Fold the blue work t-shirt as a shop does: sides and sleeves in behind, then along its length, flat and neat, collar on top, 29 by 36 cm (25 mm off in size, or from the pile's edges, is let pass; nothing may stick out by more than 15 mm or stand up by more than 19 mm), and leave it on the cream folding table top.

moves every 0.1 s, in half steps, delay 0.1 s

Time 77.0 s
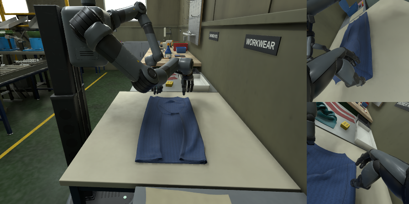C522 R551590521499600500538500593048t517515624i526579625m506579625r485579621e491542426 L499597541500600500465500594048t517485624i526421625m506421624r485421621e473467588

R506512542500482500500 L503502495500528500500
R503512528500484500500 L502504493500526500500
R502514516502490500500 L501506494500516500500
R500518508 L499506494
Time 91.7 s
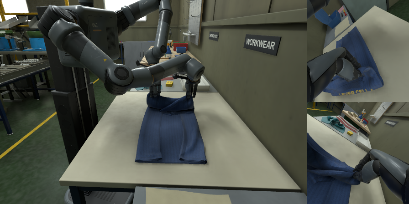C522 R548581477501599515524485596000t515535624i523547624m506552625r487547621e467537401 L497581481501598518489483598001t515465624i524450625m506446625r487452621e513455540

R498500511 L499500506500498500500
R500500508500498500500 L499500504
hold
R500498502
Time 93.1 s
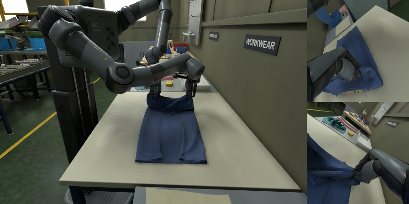C522 R547581478501599515522485596000t515535624i523547624m506552625r487547621e468537403 L497581482501598518488483598001t515465624i524450625m506446625r487452621e513455541

R498498466 L497498464502500500500e511506471
R497498462502500501500 L496498460502500501500e511502460
R496498460 L496496460502500501500e508500457
R498498459502500500500 L498496459502500500500
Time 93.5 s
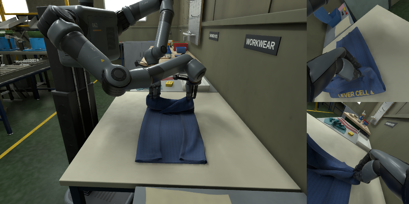C522 R547581470501599517522484596000t515535624i523547624m506552625r487547621e466537398 L496581474500598520487480597001t515465624i524450625m506446625r487452621e516456534

R499498461 L498498457
R496498460 L496500458
R496498460 L496500460
R496500460 L498498459
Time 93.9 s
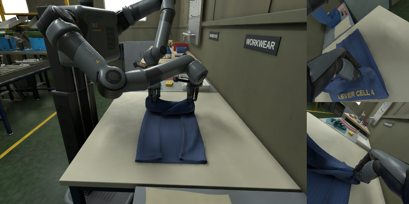C522 R546580461501599517523483596000t515535624i523547624m506552625r487547621e463538393 L495581465501598521487480597001t515465624i524450625m506446625r487452621e517456525

R496500460 L496498460
R497500462 L498500459
R499502461 L498502459
R498502459 L496502460
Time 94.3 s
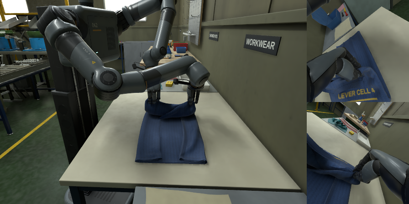C522 R546581452501599517522483596000t515535624i523547624m506552625r487547621e460538389 L494581456501598521487480597001t515465624i524450625m506446625r487452621e517457516

R496502460 L496502460
R496502460 L498502459
R497502462 L498500459
R497502462 L498502459
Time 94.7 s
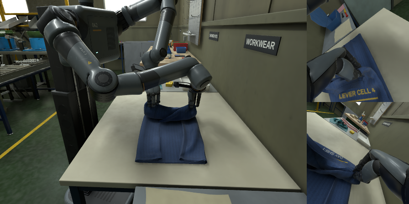C522 R545581444501599517522483596000t515535624i523547624m506552625r487547621e458538385 L494581447500598521487480597001t515465624i524450625m506446625r487452621e517458508

R497504462 L496502460
R498504459 L496504460
R498504459 L498504459
R498504459 L498504459
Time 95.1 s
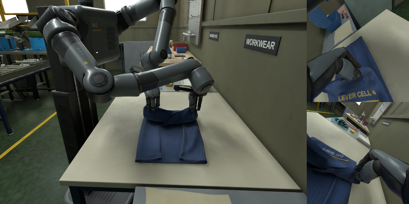C522 R544582435501599517522483596000t515535624i523547624m506552625r487547621e456537382 L493582438500598521487480597001t515465624i524450625m506446625r487452621e515459500

R498506459 L498506459
R497508462 L498508459
R495508464 L497508464
R499506478 L499504478
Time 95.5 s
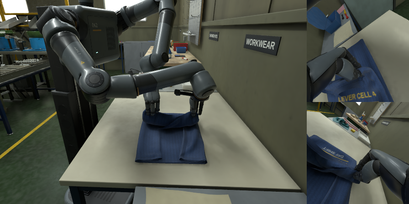C522 R544583426501599517522483596000t515535624i523547624m506552625r487547621e454537379 L493584429500598521487479597001t515465624i524450625m506446625r487452621e513462493

R500502492 L498500492
hold
hold
hold
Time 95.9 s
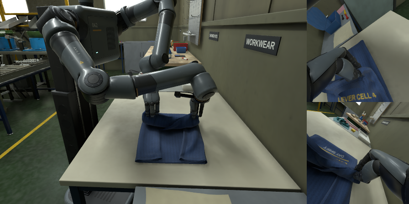C522 R544584424501599517523483596000t515535624i523547624m506552625r487547621e454536379 L492584427500598520487480597001t515465624i524450625m506446625r487452621e513463491

hold
hold
R499498502
hold
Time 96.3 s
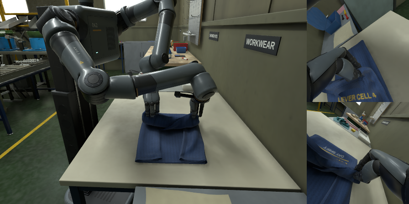C522 R544584424501599517523483596000t515535624i523547624m506552625r487547621e454536379 L492584427500598520487480597001t515465624i524450625m506446625r487452621e513463491

hold
L500500500
hold
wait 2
R500502492 L499502486
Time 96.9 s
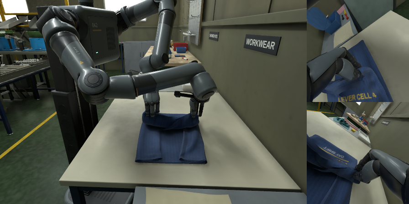C522 R544584424501599517523483596000t515535624i523547624m506552625r487547621e454536378 L492584427500598520487480597001t515465624i524450625m506446625r487452621e513463491

R500504482 L497506472
R498506476 L496508468502500500500
R498510476 L498508467
R499510478 L498508467
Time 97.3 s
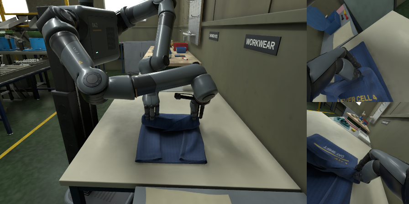C522 R543585420501599517523483596000t515535624i523547624m506552625r487547621e453536378 L492585421501598521487479597001t515465624i524450625m506446625r487452621e512465488

R499510478 L499510469
R499510478 L497512472
R499512478 L497512470
R498514476 L497512470
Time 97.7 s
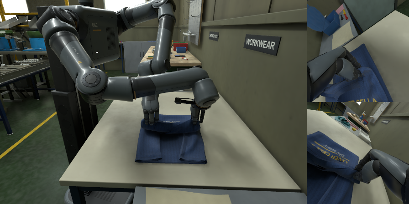C522 R543587415501599517522483596000t515535624i523547624m506552625r487547621e453536377 L491588415500598521487479597001t515465624i524450625m506446625r487452621e512470484

R498516476 L497516472
R499518478 L499518471498502499500
R501518477 L497518472e502540493
R500518475 L498518474e503542495
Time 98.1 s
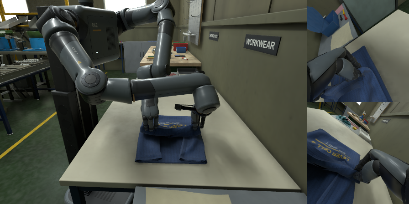C522 R543591410501599517523483596000t515535624i523547624m506552625r487547621e453536377 L491591408501598521488479597001t515465624i524450625m506446625r487452621e511476481

R499518478 L499520478
R499512486 L500512484500500500500
hold
hold
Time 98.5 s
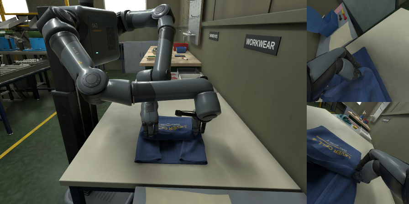C522 R543594406501599517523483596000t515535624i523547624m506552625r487547621e454536377 L491595404501598521488479597001t515465624i524450625m506446625r487452621e511483479

hold
hold
L500500500
L500500500
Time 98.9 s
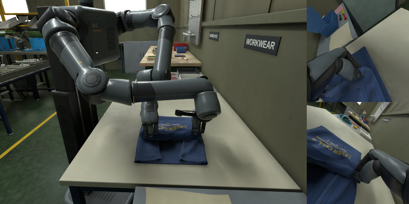C522 R543594406501599517522483596000t515535624i523547624m506552625r487547621e454536377 L491594404501598521488480597001t515465624i524450625m506446625r487452621e511483479

hold
hold
R500506498502500500500 L501506494502500500500
R499512494 L499512486504500499500
R500516492502500500500 L498516484504500501500
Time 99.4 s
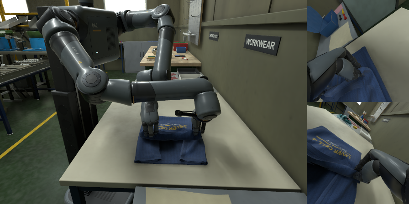C522 R543595406501598517523483596000t515535624i523547624m506552625r487547621e454536377 L491595404501598521488479597001t515465624i524450625m506446625r487452621e510484479

R500516492502500500500 L500516484504500501500
R501514494504500499500 L500514484504500499500
R500514492 L500514484504500499500
R500514492502500500500 L498514484504500499500t506466485
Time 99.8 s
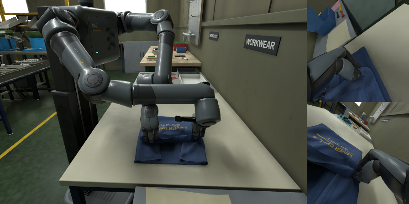C522 R543598405501598520522481596000t515535624i523547624m506552625r487547621e455536379 L491598400501597525488476596001t515465624i524450625m506446625r487452621e509489477

R500512492 L498514484504500499500
R499508496
R500502500 L499502496m500510495
L500500500
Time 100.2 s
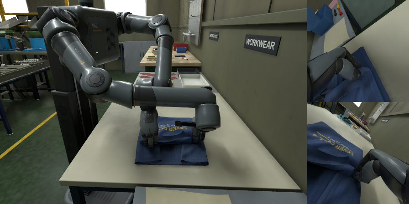C522 R542601403501598520522480595000t515535624i523547624m506552625r487547621e456536380 L490601397501596528488473595001t515465624i524450625m506446625r487452621e507494474

hold
hold
R499500496496500501500i499484492 L500500498496500501500m500509496
R499500494494500501500t504523491i500494497m500497497r499506501 L499498496492500502500t504477491i499508497m500503498r499494501
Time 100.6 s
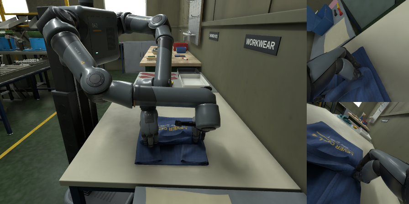C522 R542601403501598520522480595000t515535624i523547624m506552625r487547621e456536380 L490601397501596527488473596001t515465624i524450625m506446624r487452621e507494474

R499498494492500500500t502502498i501511501m500511500r499516501 L499498496492500500500t502498498i501492500m500491500r499487501
R501498494490500500500t501488500i502521501m500519501r498523500 L501498496492500500500t502512499i502480500m500483500r498478501
R499500494490500500500t501483500i502520501m500514499r498519500 L499498494490500500500t502516500i502482500m500484500r499484500
R499498494492500500500i502517500m500512499r499510499e498492490 L499500496490500500500t501516501i502483499m500489500r499492499
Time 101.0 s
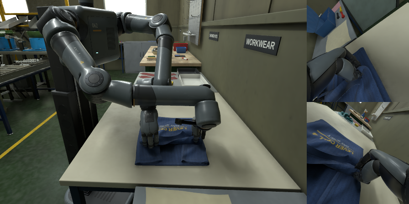C522 R542601402501599514522486596008t517535623i524557625m506562625r486562622e455536379 L490601396501598522488479597009t516466623i524442625m506438624r486440622e507493475

R499498494492500500500t500494500i501507500m500505499r500504499 L501500496492500500500t500507500i501494499m500496500r500495499
R501498494490500500500m500502500 L501498496492500500500t500501500
R499500494490500500500 L499498496490500500500i500501500
R498500492492500500500 L501498496490500500500
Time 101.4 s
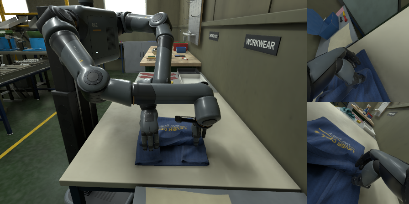C522 R542600400501600507522493597035t517521624i526572625m506573624r485572621e454535377 L490601395501599515488485598035t517479623i526427624m506428625r485429621e508491475

R499500494492500502500 L499500496492500500500
R499498494492500502500 L499500496492500500500
R499498496494500499500
hold
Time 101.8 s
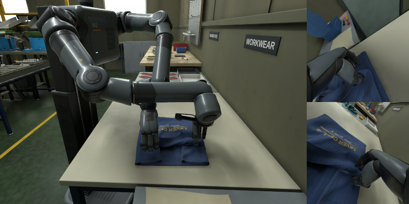C522 R542600398500600501522499597034t517521624i526572625m506572624r485573621e454534376 L490600393500600508488492599034t517479624i526428624m506428625r485428621e507490475

hold
hold
hold
R498502500494500501500 L502502501492500500500
R496502501488500501500 L500502500484500502500
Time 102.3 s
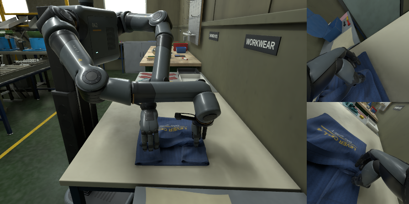C522 R542600398500600499523501597034t517521624i526572625m506572624r485573621e454534376 L490601393500600506488494599034t517479624i526428624m506428625r485428621e507490475

R498502500485500499500 L498502500482500502500
R498502499484500500500 L498502500482500500500
R497504497484500502500 L500504498482500500500
R499502494486500501500 L501502496484500500500
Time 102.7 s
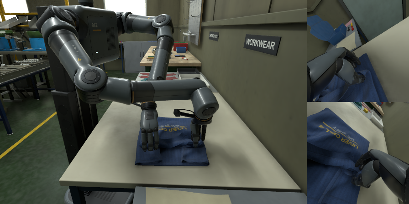C522 R541601397500599488523512597034t517521624i526572625m506572624r485573621e453534375 L490601393499600492488507599034t517479623i526428624m506428625r485428621e511493480

R500502490492500500500 L502502491490500500500
R498502484 L499502486
R498504476 L497502478
R497504470 L500502473
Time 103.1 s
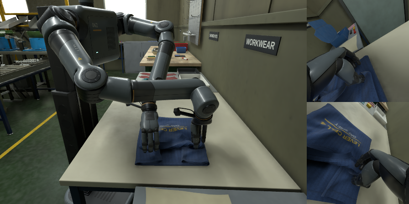C522 R541601394499598483522517596034t517521624i526572625m506572624r485573621e453534374 L490601390499599486488514598034t517479624i526428624m506428625r485428621e513500484

R498502466 L499502471
R500502465 L499500471
R500500465 L499500471
R498500466 L499500471
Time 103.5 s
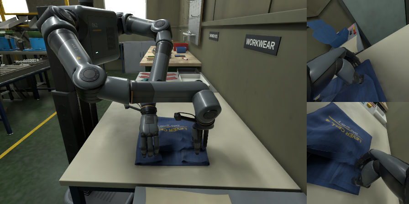C522 R541602387499599483523517596034t517521624i526572625m506572624r485573621e453532373 L490602384499599487488513598034t517479624i526428624m506428625r485428621e509499478

R498500467 L499498469
R498500467 L499500471e480506478
R498500466m500500501 L499500469e485516487
R498500466 L499500471
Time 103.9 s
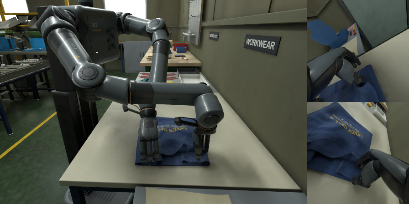C522 R540602379499599483523517596034t517521624i526572625m506572624r485573621e453531372 L489602377499599487488513598034t517479624i526428624m506428625r485428621e504498472

R498500467 L499500471e479510482
R498500467 L499498469498500499500e483516488
R497500472m500500499 L498498474e488520493
R499498478 L499498478e491522498
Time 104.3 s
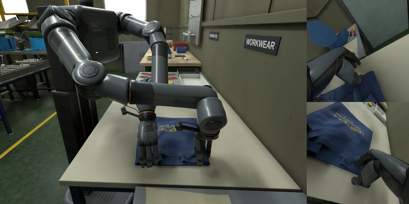C522 R539602372499599483523517596034t517521624i526572625m506572625r485573621e454529372 L489602371499599486488514598034t517479624i526428624m506428625r485428621e500501468

R500492482 L500494482e497520503
R500484484 L503488485e501514506
R499476486 L502480489e505504505
R499466488 L500470490e510498508
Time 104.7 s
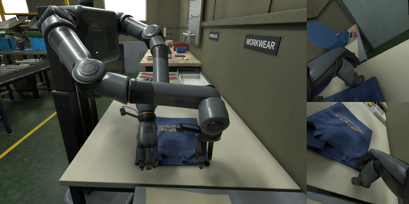C522 R539600368499599483523517596034t517521624i526572625m506572624r485573621e454528371 L489600367499599486488514598034t517479624i526428624m506428625r485428621e499505469

R498460492 L498462492e515496511
R499460494 L499462494e515494511
R500474498 L501474496e508494506
R500490498
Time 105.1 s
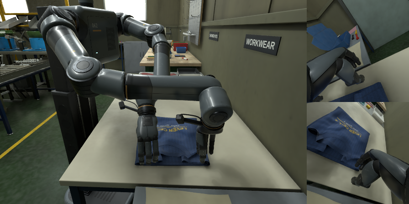C522 R539592366500598483523517596034t517521624i526572625m506572624r485573621e453526368 L489592365499599486488514598034t517479624i526428624m506428625r485428621e501504471

hold
hold
Li500499500
Lt515495501i501489501m500496501r500499500
Lt540474493i503468497m500482503r499487502
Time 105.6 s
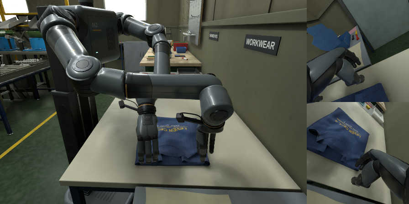C522 R539591366499599483523517596034t517521624i526572625m506572624r485573621e453525368 L489592365499599486488514598034t517479624i526428624m506428625r485428621e502503471

Lt551454477i505447485m500447497r496461498
Lt536440461i506445473m500433482r495445488
Lt501440457i504463476m500445476r495446476
Lt488462472i502483486m500476484
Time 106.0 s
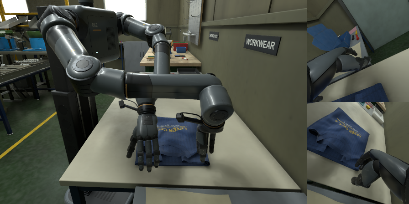C522 R539591366499599483523517596034t517521624i526572625m506572624r485573621e453525368 L489592365499599486488514598044t572437603i531376612m506377623r482390620e502503471

Lt487483488i501494494m500490491r498485487
Lt492495497m500494494r499494494
Lt496497498m500495495
Rt515506500i501510500m500505502r500501501 Lt497498499i500499499
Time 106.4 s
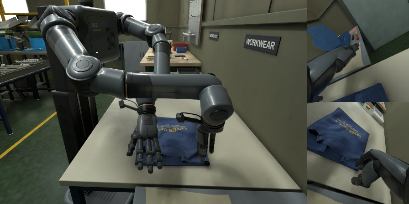C522 R539591366499599483523517596034t517521624i526572625m506572624r485573621e453525368 L489592365499599486488514598029t560399575i533358597m506349604r478357598e502503471

Rt541526493i503534496m500522504r499513502
Rt551546477i506558482m500556495r497537499
Rt536560461i506552477m500569479r495552489
Rt500560457i503530481m500553475r495550480
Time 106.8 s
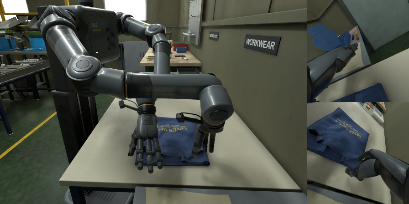C522 R539591366499599483523517596043t557543618i529607621m506598629r484588623e453525368 L489592365499599486488514598028t558397574i533357596m506347601r478355597e502503471

Rt484540471i501512489r497532481
Rt485518488i501508492m500509491
Rt494505497r499509491
Rt498502499 L500500508
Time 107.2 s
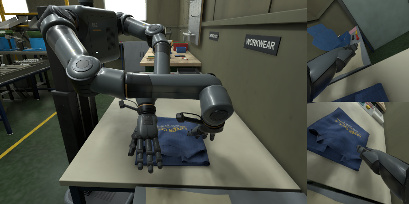C522 R539591366499599483523517596026t559602575i533639600m506651604r479639603e453525368 L489592365499599486488514598028t558397574i533357596m506347601r478355597e502503471

L504500540502500500500e529490528
Ri500501499r500501499 L508500574504500501500e550482552
Rt501500500 L509498590504500501500e551476560
L510500592
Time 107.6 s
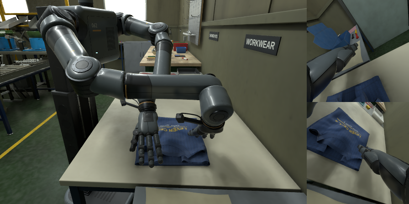C522 R539591366499599483523517596027t558603574i533642597m506653602r478644597e453525368 L490592373499599487488513598028t558397574i533357596m506347601r478355597e507501477

L507502589504500501500
L507502587506500501500
L508502583
Rt498501500 L507502581504500501500
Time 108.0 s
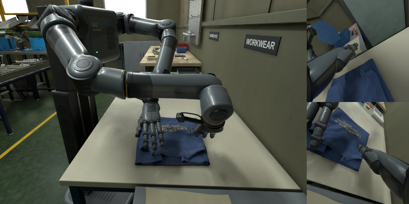C522 R539591366499599483523517596029t560602574i533643596m506653602r478644597e453525368 L492592393500599489488511599028t558397574i533357596m506347601r478355597e517498491

L509502580506500501500
L510500576
Rt500499500 L509502572506500501500
Rt501500500 L509502570
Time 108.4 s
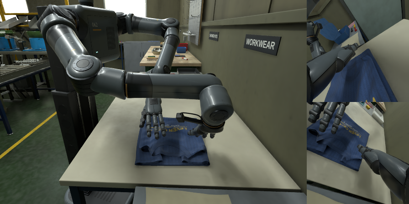C522 R539591366499599483523517596028t559603574i533643596m506653602r478644597e453525368 L495592410500600491488509599028t558397574i533357596m506347601r478355597e522495505

Rt499500500 L510502566504500499500
L509502562504500499500
L510504559506500501500
L512504557
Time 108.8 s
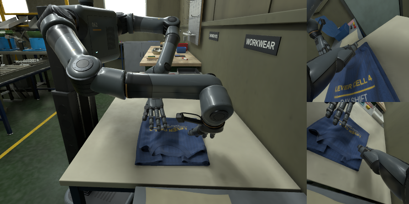C522 R539591366499599483523517596028t558603574i533643596m506653602r478644597e453525368 L497592424500600494488506599028t558397574i533357596m506347601r478355597e524493517

L513504553500500500500
L517506552496500499500
L525508552494500499500
L533510550494500499500
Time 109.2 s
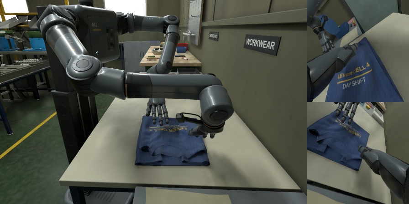C522 R539591366499599483523517596028t558603574i533643596m506653602r478644597e453525368 L500594436501600494488506599028t558397574i533357596m506347601r478355597e524491528

L538512546496500499500
L543514541496500499500
L549516540494500499500e491500539
L554518538494500499500e491502533
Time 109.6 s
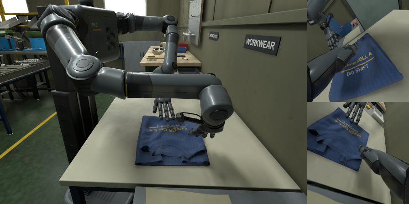C522 R539591366499599483523517596028t558603574i533643596m506653602r478644597e453525368 L509596446501599490488510599028t558397574i533357596m506347601r478355597e522490538

L559520539494498499500e494496520
Re498498500 L562520534494500499500e498494507
L565522532494500499500
L568522527494500499500
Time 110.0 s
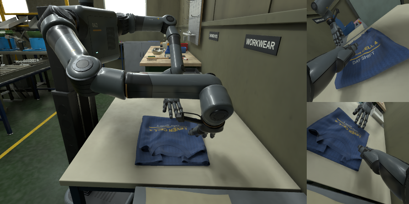C522 R539591366499598483523517596028t558603574i533643596m506653602r478644597e453525368 L521600454502599485488516598028t558397574i533357596m506347601r478355597e521490543

L568522525494500499500
L563520522494500499500
L538514513
hold
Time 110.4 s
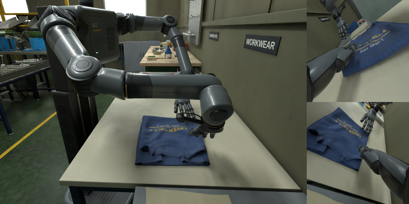C522 R539591366499599483523517596028t558603574i533643596m506653602r478644597e453525368 L536605459502598479488521597028t558397574i533357596m506347601r478355597e521491540

hold
hold
hold
hold
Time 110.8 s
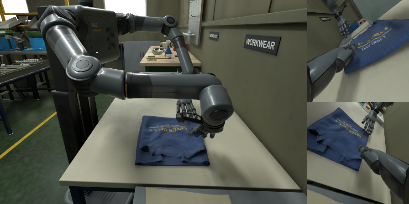C522 R539591366499599483523517596028t558603574i533643596m506653602r478644597e453525368 L538606460502598479488521597028t558397574i533357596m506347601r478355597e522492540

R489508529503508497500
R475516559509516494500
R469516567510518491500
R470514565512518491500
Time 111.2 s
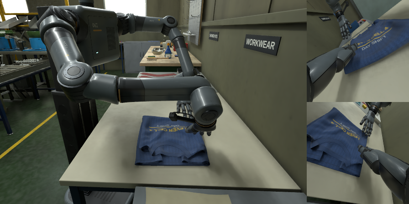C522 R536594374501599487530512594028t558603574i533643596m506653602r478644597e446529366 L538606460502598479488521597028t558397574i533357596m506347601r478355597e522492540

R472518562513518493500
R475520558513520493500e448524496
R478518555512520491500
R477518551512518491500
